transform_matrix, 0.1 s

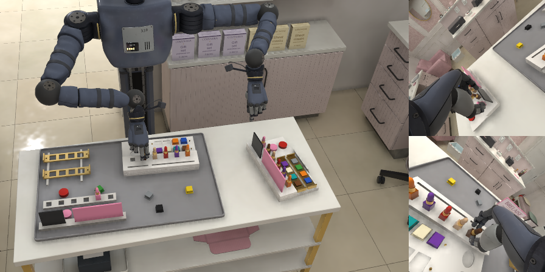R 479 -39 74, 0 -1 -100, 100 -2 0, 21, tips 15 28 124, 24 64 125, 6 64 126, -10 43 56, -22 42 51. L 460 390 198, 1 0 -100, -100 10 -1, 21, tips 15 -22 124, 15 -72 125, 6 -43 74, -10 -40 66, -21 -39 60. Base. Camera 1764 -155 1468, -68 19 -71, 22 97 5
right matrix: 0.023 1.000 0.003 0.479 1.000 -0.023 -0.009 -0.039 -0.009 0.003 -1.000 0.074; gripper: 0.021; thumb: 0.015 0.028 0.124; index: 0.024 0.064 0.125; middle: 0.006 0.064 0.126; ring: -0.010 0.043 0.056; little: -0.022 0.042 0.051
left matrix: -0.100 -0.995 0.005 0.460 -0.995 0.100 -0.001 0.390 0.000 -0.005 -1.000 0.198; gripper: 0.021; thumb: 0.015 -0.022 0.124; index: 0.015 -0.072 0.125; middle: 0.006 -0.043 0.074; ring: -0.010 -0.040 0.066; little: -0.021 -0.039 0.060
base: 0.000 0.000 0.000

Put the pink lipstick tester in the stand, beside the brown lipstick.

right matrix: 0.022 1.000 0.002 0.479 1.000 -0.022 -0.009 -0.040 -0.009 0.003 -1.000 0.098; gripper: 0.032; thumb: 0.015 0.023 0.124; index: 0.024 0.070 0.125; middle: 0.006 0.071 0.126; ring: -0.010 0.041 0.061; little: -0.022 0.040 0.055
left index: 0.015 -0.071 0.125; middle: 0.006 -0.044 0.074; ring: -0.010 -0.040 0.065
